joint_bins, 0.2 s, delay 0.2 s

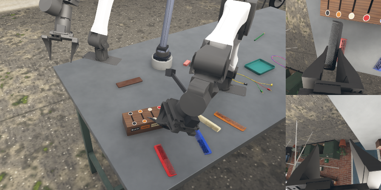R joints -8 -30 130 44 77 -37, 317 -323 132, 60 14 -79, -48 85 -21, 75. L joints 6 28 77 60 67 44, 469 158 115, 19 -42 -89, -53 72 -46, 27. Camera 942 286 612, -72 -29 -63, -38 92 1

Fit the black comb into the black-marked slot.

128 128 128 128 128 128 255 144 107 147 102 135 97 56
